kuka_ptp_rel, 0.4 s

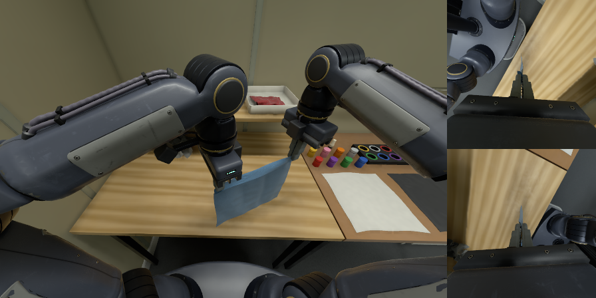R joints -15 3 11 81 -19 105 -93, 356 -200 255, 0 0 -100, -91 -42 0, 2. L joints -47 10 13 84 -13 103 -6, 259 10 254, 0 0 -100, 91 42 0, 2. Torso joints 309. Base. Head 0 42. Camera 55 -1 550, 74 0 -67, 0 -100 0

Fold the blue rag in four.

R: PTP_REL {A1 0.58, A2 2.79, A3 -0.42, A4 2.30, A5 -0.27, A6 -5.10, A7 0.67}
R: GRIP(4.5)
L: PTP_REL {A1 3.02, A2 -0.14, A3 -1.60, A4 4.05, A5 -0.86, A6 -4.73, A7 -3.69}
L: GRIP(4.5)
